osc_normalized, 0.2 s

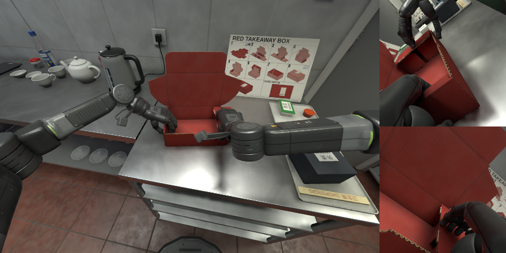R 519 -110 879, 38 0 -93, 93 0 38, 65, tips 15 7 125, 21 87 125, 4 87 125, -12 87 122, -28 89 109. L 543 98 821, 1 -15 -99, -3 99 -15, 8, tips 16 -36 122, 21 -59 125, 4 -60 125, -12 -62 120, -28 -61 109. Base. Head 0 38. Camera 152 2 1276, 69 0 -73, 1 -100 0

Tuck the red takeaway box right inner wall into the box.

[0.000, 0.000, 0.000, 0.000, 0.000, 0.000, -0.04, 0.000, 0.000, 0.000, 0.000, 0.000, 0.000, 0.000, 0.000, 0.000, 0.000, 0.000, 0.000, 0.000, 0.000, 0.000, 0.000, 0.000, 0.000, 0.000, 0.000, 0.000, 1.00, 0.007, -0.022, -0.006, -0.007, 0.018, -0.006, 0.001, 0.009, 0.000, 0.000, 0.000, 0.000, -0.001, 0.006, 0.002, 0.000, 0.000, 0.000, 0.000, 0.000]
